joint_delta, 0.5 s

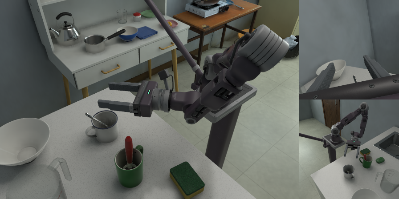R joints -54 47 -41 141 73 -59 8, 470 -122 200, 62 -78 -6, -79 -62 0, 76. Camera 722 407 669, -46 -60 -65, -78 62 -1

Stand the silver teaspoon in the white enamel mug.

R500498500500499501498534
